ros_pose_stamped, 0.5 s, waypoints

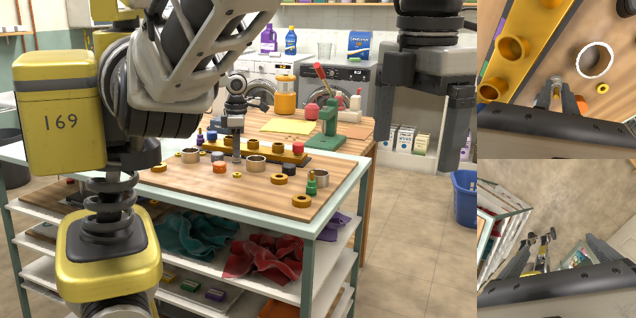R 342 -317 314, 0 0 -100, 0 -100 0, 110. L 375 458 52, 0 0 -100, -35 -94 0, 20. Base. Camera -26 -730 482, 31 89 -34, 95 -33 0
right_pose: {position: {x: 0.3415, y: -0.3166, z: 0.3143}, orientation: {x: 1.000, y: 0.000, z: 0.000, w: 0.000}}
right_gripper: {position: 0.1100}
left_pose: {position: {x: 0.3750, y: 0.4576, z: 0.0520}, orientation: {x: -0.984, y: 0.179, z: -0.001, w: 0.001}}
left_gripper: {position: 0.0199}
base: {forward: 0.0000, left: 0.0000, turn_left: 0.000}

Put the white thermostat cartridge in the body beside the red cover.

left_pose: {position: {x: 0.3850, y: 0.4572, z: 0.0804}, orientation: {x: -0.984, y: 0.180, z: 0.000, w: 0.000}}
left_gripper: {position: 0.0000}
base: {forward: -0.0002, left: 0.0001, turn_left: 0.000}
